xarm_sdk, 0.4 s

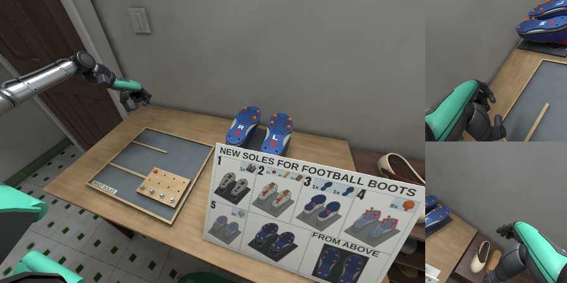R 479 -334 552, 0 0 -100, 100 0 0, 96, tips 15 -12 123, 21 106 124, 4 106 125, -13 107 122, -28 104 102. L 546 502 198, 0 0 -100, -90 44 0, 15, tips 17 -26 107, 17 -68 108, 6 -43 74, -10 -40 66, -22 -39 59. Base. Head 20 39. Camera 126 30 555, 66 27 -70, 34 -94 -4
right.set_servo_cartesian([479.2, -334.1, 551.9, -179.8, 0.0, 90.1])
right.set_gripper_position(850)
right.move_thumb(14.9, -12.0, 123.1)
right.move_index(21.1, 105.6, 124.2)
right.move_middle(4.0, 106.3, 125.3)
right.move_ring(-12.5, 106.7, 121.6)
right.move_little(-28.1, 104.4, 102.2)
left.set_servo_cartesian([546.4, 501.9, 197.8, 180.0, 0.1, -116.3])
left.set_gripper_position(129)
left.move_thumb(17.1, -25.9, 106.7)
left.move_index(17.5, -67.8, 107.7)
left.move_middle(6.2, -43.3, 73.9)
left.move_ring(-9.6, -40.3, 65.5)
left.move_little(-21.5, -38.9, 59.4)
base.move(0.0, 0.0, 0.0)
head.move(20.0, 39.0)

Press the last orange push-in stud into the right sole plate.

right.set_servo_cartesian([480.5, -334.8, 551.0, -179.8, -0.1, 90.1])
left.set_servo_cartesian([540.3, 495.5, 191.9, 179.9, 0.1, -120.8])
left.set_gripper_position(132)
left.move_thumb(16.6, -25.7, 107.1)
left.move_index(17.4, -68.1, 108.0)
left.move_middle(6.2, -43.5, 73.7)
left.move_ring(-9.6, -40.4, 65.0)
left.move_little(-21.3, -38.8, 59.4)
